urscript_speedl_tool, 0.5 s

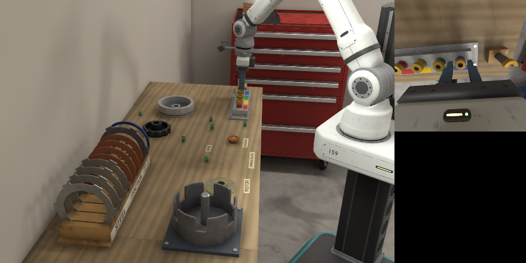R 177 603 1651, -1 100 0, 14 0 99, 31. Base. Camera 666, 0 44 90, 100 0 0

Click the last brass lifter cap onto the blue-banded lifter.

speedl(in_tool([0.000, 0.000, -0.042, 0.00, 0.00, 0.00]), a=5)
rq_move(168)
set_base([0.000, 0.000, 0.000])
